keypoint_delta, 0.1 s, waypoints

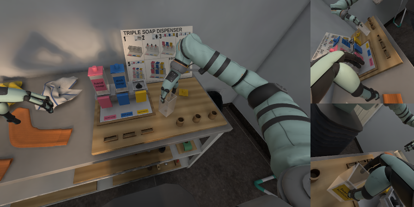R 64 379 349, 0 100 -1, -72 -1 -69, 31, tips 13 8 105, 13 67 106, 5 37 54. L -342 305 205, 0 100 1, -83 0 -56, 67, tips 12 1 104, 20 -79 105, 6 -79 106. Base. Head -14 43. Camera 1365, 2 77 64, 100 -3 0

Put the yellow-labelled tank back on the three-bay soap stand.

R484452513493501476502500514t501522497i502479496m500501499 L501500500502500503495500498t500501500i500500500m500499500 E501505
